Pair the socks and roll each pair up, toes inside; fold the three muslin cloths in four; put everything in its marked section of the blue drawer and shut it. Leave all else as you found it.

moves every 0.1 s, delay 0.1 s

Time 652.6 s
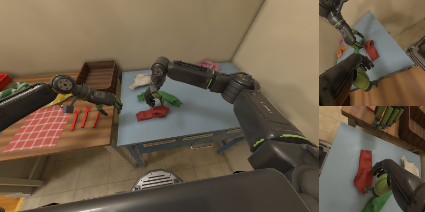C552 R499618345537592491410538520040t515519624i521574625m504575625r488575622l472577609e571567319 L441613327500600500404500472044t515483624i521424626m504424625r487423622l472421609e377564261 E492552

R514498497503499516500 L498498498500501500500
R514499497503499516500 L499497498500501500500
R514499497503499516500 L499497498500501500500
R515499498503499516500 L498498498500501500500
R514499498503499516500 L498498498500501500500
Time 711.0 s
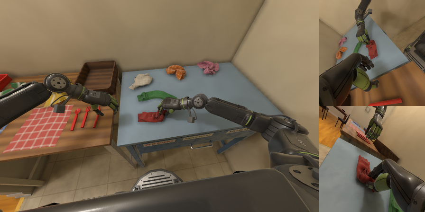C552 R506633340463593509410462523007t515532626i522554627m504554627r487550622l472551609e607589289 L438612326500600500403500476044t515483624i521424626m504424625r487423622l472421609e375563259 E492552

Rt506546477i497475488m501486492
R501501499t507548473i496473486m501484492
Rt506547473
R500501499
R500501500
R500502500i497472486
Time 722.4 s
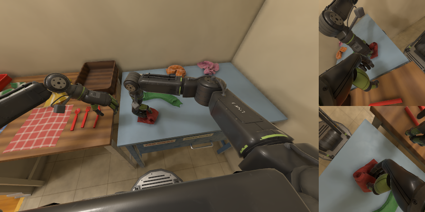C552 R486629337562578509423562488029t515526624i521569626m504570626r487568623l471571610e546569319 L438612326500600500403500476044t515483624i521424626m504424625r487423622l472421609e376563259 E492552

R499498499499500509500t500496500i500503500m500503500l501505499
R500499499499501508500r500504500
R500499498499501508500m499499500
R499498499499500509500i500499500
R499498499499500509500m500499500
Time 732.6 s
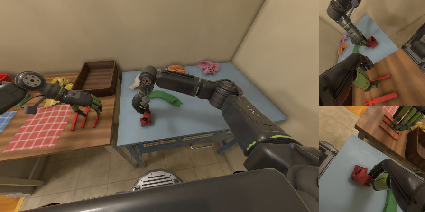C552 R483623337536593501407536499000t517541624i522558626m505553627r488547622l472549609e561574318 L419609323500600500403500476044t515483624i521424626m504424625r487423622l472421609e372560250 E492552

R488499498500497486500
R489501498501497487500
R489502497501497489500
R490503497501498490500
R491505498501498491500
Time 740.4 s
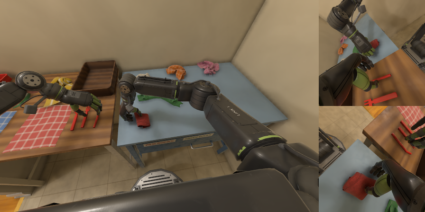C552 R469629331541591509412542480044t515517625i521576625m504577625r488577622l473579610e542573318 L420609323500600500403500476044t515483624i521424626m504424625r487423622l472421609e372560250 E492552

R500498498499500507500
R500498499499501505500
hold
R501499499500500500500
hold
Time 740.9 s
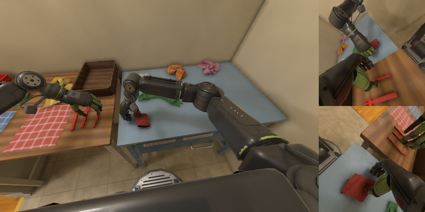C552 R468629331533594507408534480044t515517625i521576625m504577625r488577622l473579610e546576317 L419609323500600500403500476044t515483624i521424626m504424625r487423622l472421609e372560250 E492552

hold
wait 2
R502497500500500501500
R502495500500501502500
R502493500500502503500
R503491500499502505500
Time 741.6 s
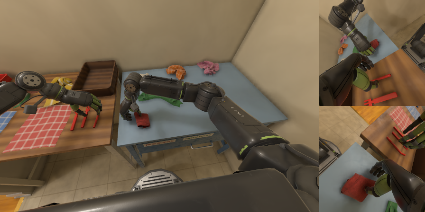C552 R468628331532595507407532481044t515517625i521576625m504577625r488577622l473579610e547576318 L419609323500600500403500476044t515483624i521424626m504424625r487423622l472421609e372560250 E492552

R505489501499503506500
R507488503499505506500
R509487504499506506500
R511486506500506507500
R513486508500507508500
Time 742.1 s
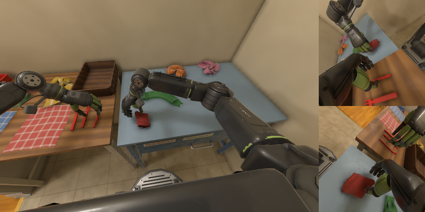C552 R471622333522598503403522488044t515518625i521576625m504577625r488577622l473579610e555576318 L419609323500600500403500476044t515483624i521424626m504424625r487423622l472421609e372560250 E492552

R515487509499508507500
R517488510499508506500
R517489511500508506500
R517490511500508506500e522498497
R517491511500508505500
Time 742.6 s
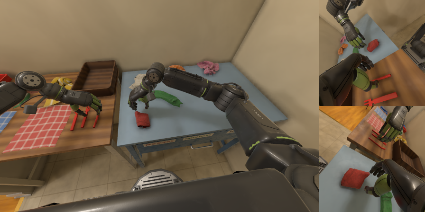C552 R478616339509600501400509503044t515518625i521576625m504577625r488577622l473579610e567577317 L419609323500600500403500476044t515483624i521424626m504424625r487423622l472421609e372560250 E492552

R515492509500507504500
R513493508500506504500
R511494506500505503500
R509495504500504502500
R507496503500502502500
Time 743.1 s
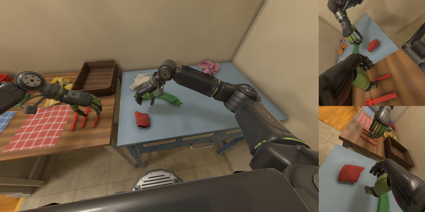C552 R485612343501600500401501515044t515518625i521576625m504577625r488577622l473579610e577576315 L419609323500600500403500476044t515483624i521424626m504424625r487423622l472421609e372560250 E492552

R504497502500501501500
hold
hold
hold
R502499498
R503499498501501500500 L502498500500501500500 B501499502
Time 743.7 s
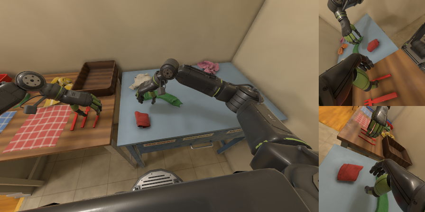C552 R486612344501600500401501516044t515518625i521576625m504577625r488577622l473579610e578576314 L419609323500600500403500476044t515483624i521424626m504424625r487423622l472421609e372560250 E492552

R504499498 L503498500500502500500 B502498505
R505499498500502501500 L504499501 B502496508
R506499497 L505499502500502500500 B503495510
R506499495500502500500 L505498502500503500500 B504494512
R507499495500503500500 L505498502500503500500 B505494515
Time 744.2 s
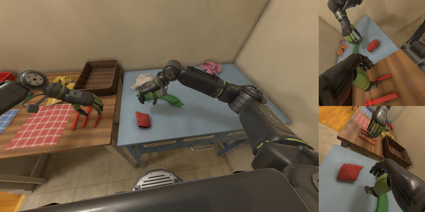C552 R488611343500600500402500518044t515518625i521576625m504577625r488577622l473579610e580577313 L421609324500600500402500480044t515483624i521424626m504424625r487423622l472421609e372561252 E492552

R508499495500504500500 L506499502500503500500 B506493517
R508499494500504500500 L507499502500503500500 B506492518
R509499493500504500500 L507499503500504501500 B506491519
R511499493500504500500 L508498503500505501500 B507491521
R511499492500504500500 L508498503500505500500 B508490522
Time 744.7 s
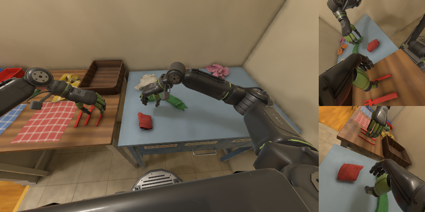C552 R492611340500600500404500526044t515518625i521576625m504577625r488577622l473579610e586577311 L424609326500600500401500487044t515483624i521424626m504424625r487423622l472421609e374561257 E492552

R510499492500505500500 L508499503500504500500 B508490523
R509499492500505500500 L508499503500504500500 B507490523
R510499491500505500500 L508499502501504500500 B507490523
R509499491500504500500 L508499502501505500500 B508490523
R510499491500504500500 L509499502500505500500 B508490523
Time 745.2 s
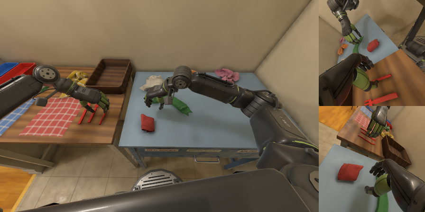C552 R497612336500600500406500534044t515518625i521576625m504577625r488577622l473579610e591577308 L427609327500600500400500495044t515483624i521424626m504424625r487423622l472421609e376562261 E492552

R509500493500504500500 L508499503500504500500 B507490522
R508499492500504500500 L507499502500504500500 B507491521
R508498491500504500500 L507498501500504500500 B506492520
R507499492500504500500 L507499501500504500500e504496508 B506492518
R505499493500503500500 L506499500500503500500e504497508 B505493516
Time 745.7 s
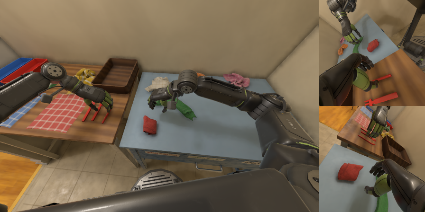C552 R501611332500600500409500541044t515518625i521576625m504577625r488577622l473579610e595577305 L431609329500600500400500503044t515483624i521424626m504424625r487423622l472421609e378563265 E492552

R505499494500503500500 L505499501500503500500 B505494514
R505500495 L504499500 B504495512
R504499496500502500500 L503499500500502500500 B503495509
R502499496 L503499500 B502496507
R502499497 B501498505
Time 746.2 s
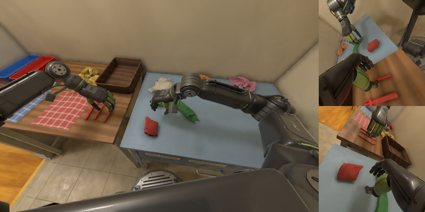C552 R503612330500600501411500546044t515518625i521576625m504577625r488577622l473579610e598577304 L433609330500600500400500508044t515483624i521424626m504424625r487423622l472421609e380562267 E492552

hold
hold
hold
R500499499
hold
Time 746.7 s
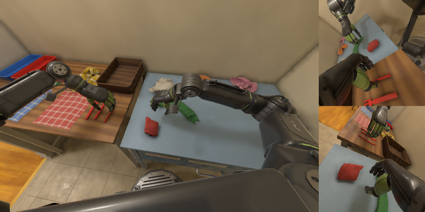C552 R503612329500600500411500546044t515518625i521576625m504577625r488577622l473579610e598578304 L433609330500600500400500508044t515483624i521424626m504424625r487423622l472421609e380563268 E492552

hold
R503499500500501500500t500506500i500495500m500495500r500495500l500497500
R506499500500502500500
R511500501500503500500i500495500m500495500r500495500
R516500502500504500500t500505499m500499500l500496500
R521500502500506500500t501515496i500493498m500496499
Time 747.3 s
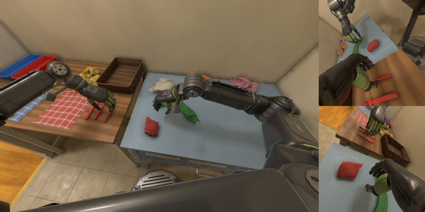C552 R507612330500600500413500549033t515523625i521571625m504571625r488571622l473576610e600577303 L433609330500600500400500508044t515483624i521424626m504424625r487423622l472421609e380563268 E492552

R525501503500508500500t500505499i500498500m500499500
R530501505500509500500t500496501i500501501
R534501506500510500500i500503501
R538502506500512500500
R539501506500513500500
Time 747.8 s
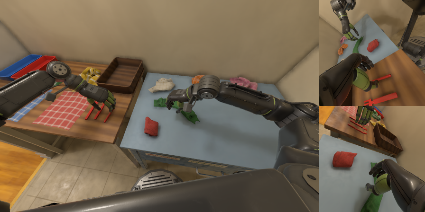C552 R522613333500600500422500563030t515525624i521569625m504570625r488571622l473573610e611575294 L433609330500600500400500508044t515483624i521424626m504424625r487423622l472421609e380563268 E492552

R539502506500512500500
R536503506500511500500
R532505504500510500500
R528507503500508500500
R523507502500507500500
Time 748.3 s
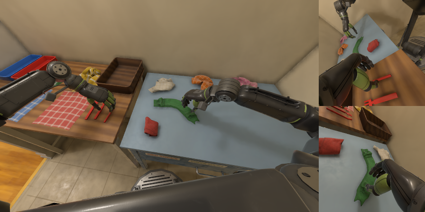C552 R543616336500600500438500578031t515524625i521570625m504570625r488571622l473573610e624568279 L433609330500600500400500508044t515483624i521424626m504424625r487423622l472421609e380563268 E492552

R518508501500506500500
R513508500500504500500
R509508499500502499500
R505507499500501500500
R502506498
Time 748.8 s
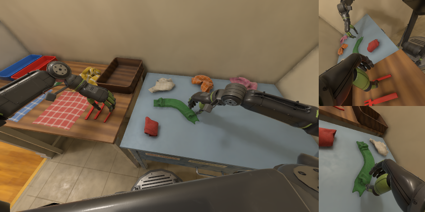C552 R549620337500600500443500582031t515524625i521570625m504570625r488571622l473573610e626566274 L433609330500600500400500508044t515483624i521424626m504424625r487423622l472421609e380563268 E492552

R501504498
R500502498
hold
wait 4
R499499499
hold
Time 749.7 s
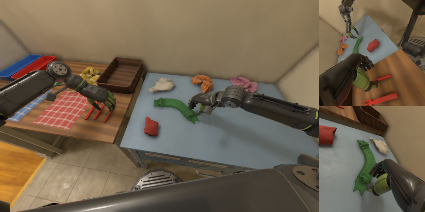C552 R550622337499600500443500582031t515524625i521570625m504570625r488571622l473573610e627566274 L433609330500600500400500508044t515483624i521424626m504424625r487423622l472421609e380563268 E492552

R499499499
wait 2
E498500
E483500
E461500
E444500
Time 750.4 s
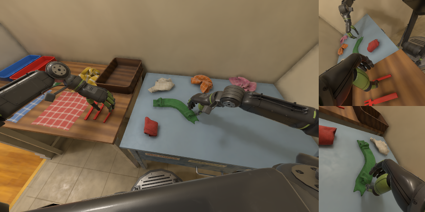C552 R548622337499600500442500581031t515524625i521570625m504570625r488571622l473573610e626566276 L432609329500600500400500506044t515483624i521424626m504424625r487423622l472421609e379563266 E491552

E448500
hold
hold
hold
hold
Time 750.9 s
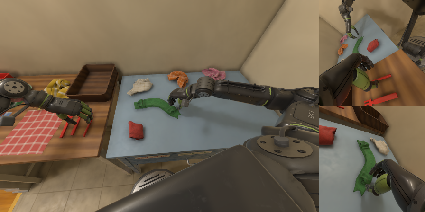C552 R523622345499600500425500567031t515524625i521570625m504570625r488571622l473573610e613566302 L412609311500600500401500484044t515483624i521424626m504424625r487423622l472421609e374563238 E478552

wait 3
R500500499t500497500i500503500m500503500r500502500l500502500
R499501500
R497502501m500502500
R496504502501500500500
R494506502
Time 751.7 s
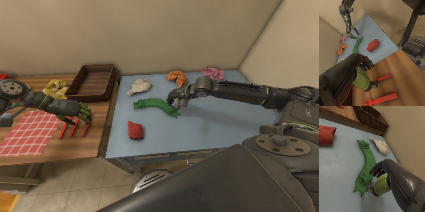C552 R522623345499600500425500566036t515522625i521572625m504573625r488573622l473575610e612567303 L411609311500600500401500483044t515483624i521424626m504424625r487423622l472421609e374563237 E478552

R494507502
R494508503
R494509502501500501500
R496509502
R497509501
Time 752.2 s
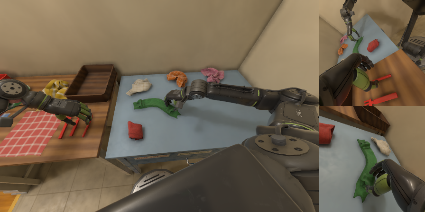C552 R519627347499600501425499566036t515521625i521572625m504573625r488573622l473575610e609571305 L411609311500600500401500483044t515483624i521424626m504424625r487423622l472421609e374563237 E478552

R498508500e497501503
R500506500
R501504500
R500503499
hold
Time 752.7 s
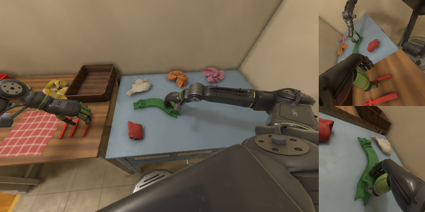C552 R518632348499600501425498566036t515521625i521572625m504573625r488573622l473575610e608572306 L411609311500600500401500483044t515483624i521424626m504424625r487423622l472421609e374563237 E478552

hold
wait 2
R500500499
hold
R500501499
hold
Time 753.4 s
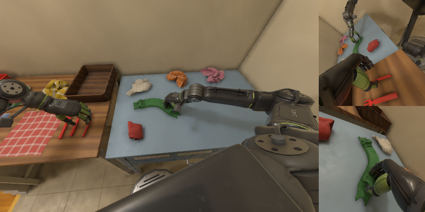C552 R518632348499600501425498566036t515521625i521572625m504573625r488573622l473575610e608573306 L411609311500600500401500483044t515483624i521424626m504424625r487423622l472421609e374563237 E478552

R500500499
R500500499
R501501499
hold
hold
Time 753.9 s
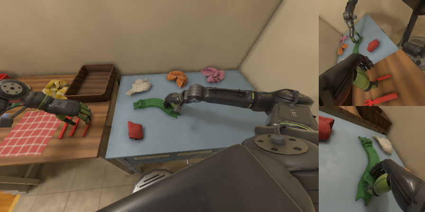C552 R518633348499600501425498566036t515521625i521572625m504573625r488573622l473575610e608573306 L411609311500600500401500483044t515483624i521424626m504424625r487423622l472421609e374563237 E478552

R500499499
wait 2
Rt500488500i500512500m500511500r500512500l500512500
R501500498t500483500i500517500m500517500r500515500l500516499
R503501497i500514500r500515500
R503501497m500507500
R503500497r500503500l500502500
R503500497
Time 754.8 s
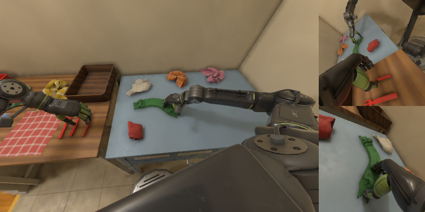C552 R519634347499600501425498566068t515505625i521588625m504589625r488589622l472591609e608573305 L411609311500600500401500483044t515483624i521424626m504424625r487423622l472421609e374563237 E478552

R502500497
R502501497
R503501497
R503501497
R503501497
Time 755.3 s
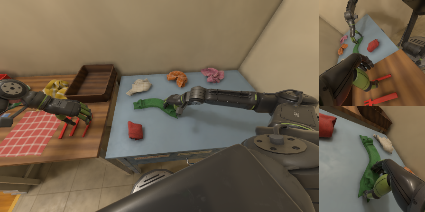C552 R520634346499600502425498566070t515504624i521589625m504590625r487590622l473590609e609572304 L411609311500600500401500483044t515483624i521424626m504424625r487423622l472421609e374563237 E478552

R503501496m501500500
R503501497m501499500
hold
hold
hold
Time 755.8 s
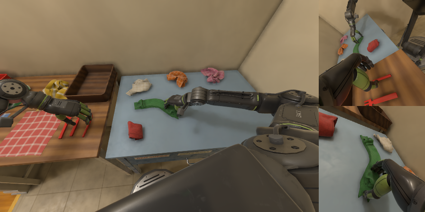C552 R521635345498600502425498566071t515504624i521589625m505590625r487590622l473590609e610571303 L411609311500600500401500483044t515483624i521424626m504424625r487423622l472421609e374563237 E478552

R501498499500500500500m500498501
R501497498
R500493498500501501500
R500490499501501501500m499499500
R500488500502500501500
R500488499502500502500m500501500
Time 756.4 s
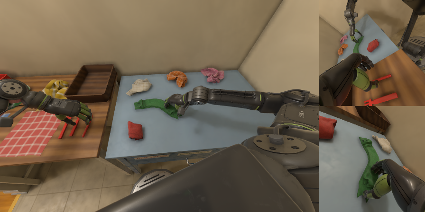C552 R521631345497600503426496567070t515504624i521589625m504588626r487590622l473590609e611570303 L411609311500600500401500484044t515483624i521424626m504424625r487423622l472421609e374563237 E478552

R500491499
R501494499
hold
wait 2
Rt500512500i500488500m500488500r500489500l500489500
hold
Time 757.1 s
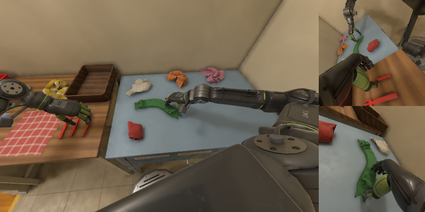C552 R521628345496600504426494567070t515504624i521589625m504589626r487590622l473590609e612568302 L411609311500600500401500483044t515483624i521424626m504424625r487423622l472421609e374563237 E478552

R501499498t500511500i500489500m500488499r500489500l500490500
R502498498500500501500t500510500i500495500m500494499r500493500
R503498497501500501500i500495500m500494500r500495500l500496500
R503499497t500503500i500495500r500495500
R503499497t500502499i500497500m500499500l500497500
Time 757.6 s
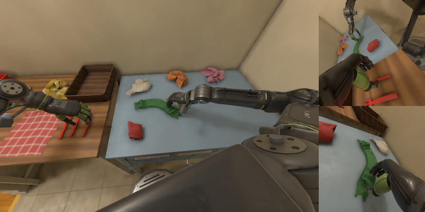C552 R522628344495600505426493567037t515521625i521574626m504573625r488575622l473576609e613567301 L411609311500600500401500483044t515483624i521424626m504424625r487423622l472421609e374563237 E478552

R502498497t501515496i500491498m500496498l500498500
R502498497501500501500t500506499i500497499m500498499
R503499498t501512497i500493498m500495499
R503499498t499492502i500504501m500501501
R503500497500499501500
